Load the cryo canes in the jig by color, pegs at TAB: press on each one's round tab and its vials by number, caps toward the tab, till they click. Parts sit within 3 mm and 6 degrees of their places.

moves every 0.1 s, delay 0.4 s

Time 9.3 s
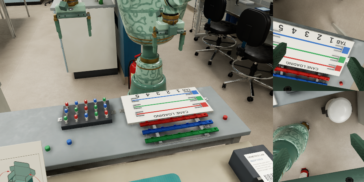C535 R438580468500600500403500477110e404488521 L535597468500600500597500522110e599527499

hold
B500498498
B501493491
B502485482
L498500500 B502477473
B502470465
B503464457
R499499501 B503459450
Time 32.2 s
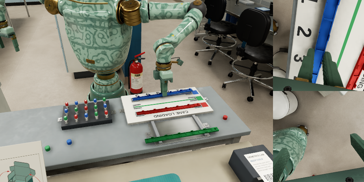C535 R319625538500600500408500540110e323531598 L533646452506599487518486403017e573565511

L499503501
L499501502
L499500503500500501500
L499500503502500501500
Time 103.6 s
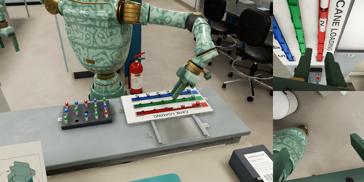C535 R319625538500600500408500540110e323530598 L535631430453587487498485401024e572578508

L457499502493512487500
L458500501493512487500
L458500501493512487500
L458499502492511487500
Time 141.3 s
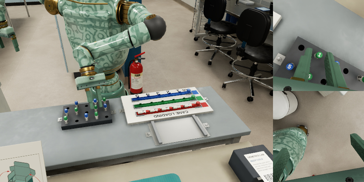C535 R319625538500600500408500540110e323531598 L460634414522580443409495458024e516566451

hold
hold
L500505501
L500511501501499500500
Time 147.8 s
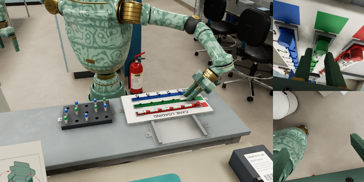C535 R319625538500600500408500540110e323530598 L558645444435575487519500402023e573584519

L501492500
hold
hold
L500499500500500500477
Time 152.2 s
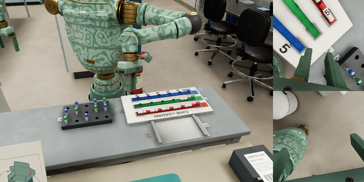C535 R319625538500600500408500540110e323531598 L491631440504593464431477432024e558570478

L466505498492512487500
L472504499492512487500
L480504499493511487500
L487503500494509489500
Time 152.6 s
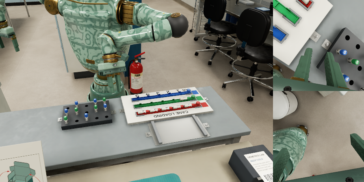C535 R319625538500600500408500540110e323530598 L475633439515587453417486447024e536567459

L493502501496507492500
L498501501498504496500
hold
hold
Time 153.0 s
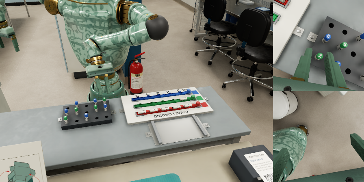C535 R319625538500600500408500540110e323531598 L465635438522578441408497461024e517565451

L500499500
L500500500
L500505500
L501510500
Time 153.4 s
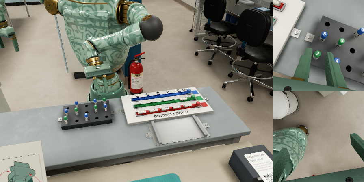C535 R319625538500600500408500540110e323531598 L465635438523576439406500465024e515566450

L500514500
L500515501
L500512501
L501507500
L501503500
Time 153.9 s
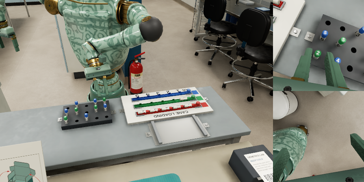C535 R319625538500600500408500540110e323531598 L465638438523576439406500465024e515568450

hold
L500500501
L500500501499500500476
hold
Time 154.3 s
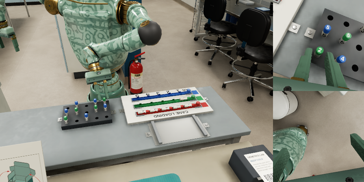C535 R319625538500600500408500540110e323531598 L465642438523576439406500465024e514571450

hold
hold
L500496500
L500490500
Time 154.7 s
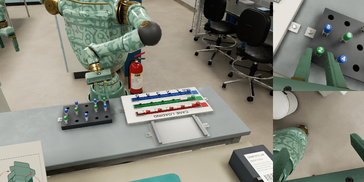C535 R319625538500600500408500540110e323531598 L465643438523575438406500465012e514571450

L500480500501499502500
L500470500502497504500
L503470500504494507500
L508478500506491510500
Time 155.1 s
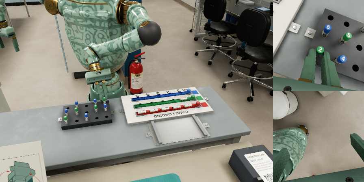C535 R319625538500600500408500540110e323531598 L465641438523575438406500465011e514570450

L514487500507489513500
L520495501507488514500
L526499501508488515500
L532500502508488514500
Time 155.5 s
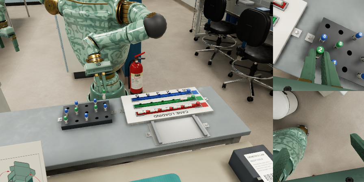C535 R319625538500600500408500540110e323531598 L466630438520581445410493457011e522563453

L535499502508488514500
L537499502508487514500
L537500503508488514500
L537500503507488514500
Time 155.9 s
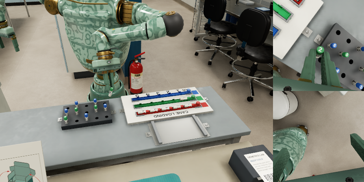C535 R319625538500600500408500540110e323531598 L476629439511590457422481441011e542566462

L537499502507488514500
L537500502508488513500
L538500502508488514500
L537500503508488514500
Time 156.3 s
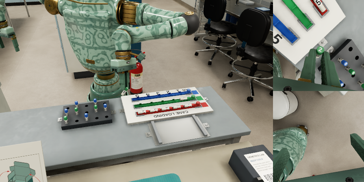C535 R319625538500600500408500540110e323531598 L492628439498595469439474426011e561571482

L537500503508488514500e511512541
L537500503508488514500
L537501503508488514500
L537503503508488513500
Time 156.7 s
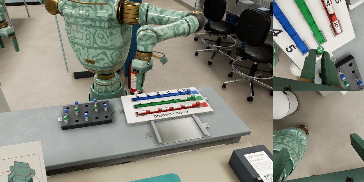C535 R319625538500600500408500540110e323531598 L508628440483596478458473413011e571575501

L537507503508488513500
L537511503508488514500e501507519
L536514503508488514500e500509514
L533515503508488514500
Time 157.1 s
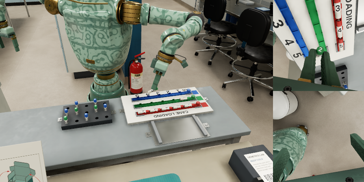C535 R319625538500600500408500540110e323531598 L523629441466593485480477405011e574579514

L528516502508487514500
L522515502508488514500
L516512501507489512500
L509508501505492509500
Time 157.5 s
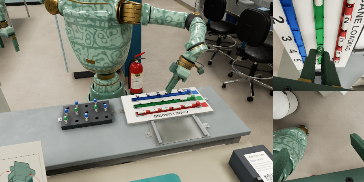C535 R319625538500600500408500540110e323530598 L538634442449585488501487401011e574582520

L504505501503495506500
hold
hold
hold
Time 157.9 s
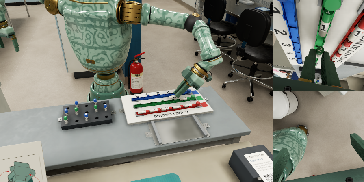C535 R319625538500600500408500540110e323530598 L545639442437576488517498402011e574583520

L500503500500499500500
L500507500
L500508500
L500506500
L498504500
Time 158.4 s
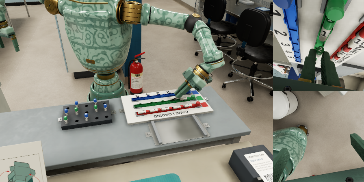C535 R319625538500600500408500540110e323530598 L546640442435575487519500402011e574583520

L497503500
L497502500
L499503500
hold
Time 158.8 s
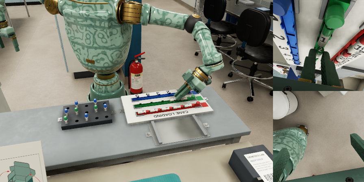C535 R319625538500600500408500540110e323530598 L546643442435575487520500402011e574583519

L500502500500500499512
L500501500
hold
hold
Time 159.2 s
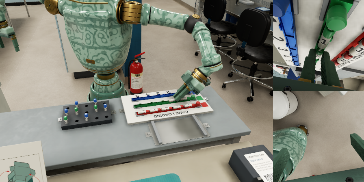C535 R319625538500600500408500540110e323530598 L545644442435575487520500402011e574584519

L500499501
L501495501
L501491500e500501503
L501492500e500502502
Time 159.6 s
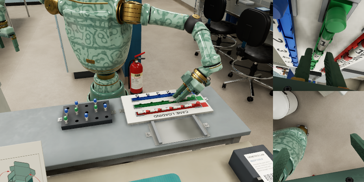C535 R319625538500600500408500540110e323530598 L545645442436575487520500402023e574584519

L500496500
L500498500
hold
L500499500500500500477
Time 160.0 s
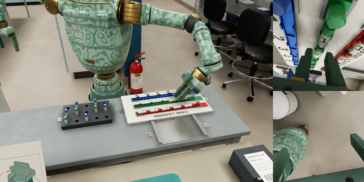C535 R319625538500600500408500540110e323531598 L545642442436576487520500402023e574584520

hold
L500500500
hold
L500502500
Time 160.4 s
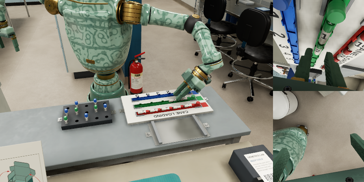C535 R319625538500600500408500540110e323531598 L545642442436576487520500402023e574584520

L499505500
L498507500500500499500
L498508501
L498510501
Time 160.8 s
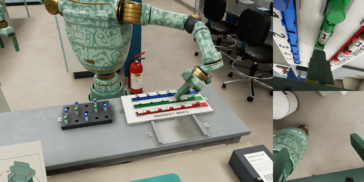C535 R319625538500600500408500540110e323531598 L545642442436576487520500402000e574584520

L498511500501500499500
hold
hold
hold
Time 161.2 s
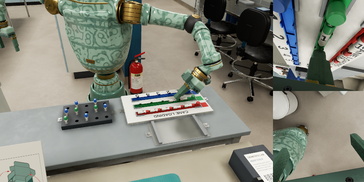C535 R319625538500600500408500539110e323531598 L545643442436576486520499402000e574584519

L499505501501500500500
L500498501501500501500
L500491501
L499484500499501499500
L496477500497504495500
